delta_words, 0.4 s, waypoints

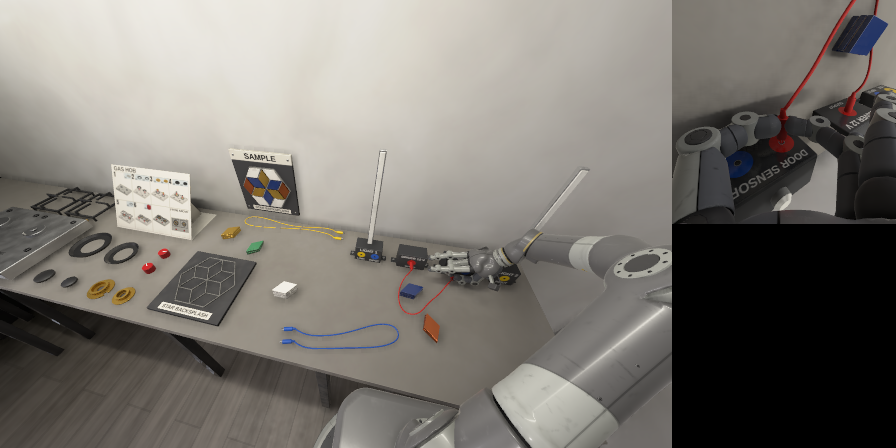R 437 716 505, -54 82 19, -80 -57 18, 3, tips 0 -16 157, 30 108 170, 0 11 159, -30 98 175. Base. Camera 752, 0 66 75, 100 0 0

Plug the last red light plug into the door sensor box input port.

R right 3 away 14 close 3t500521486i500501500m500466472r500499500 B500500500
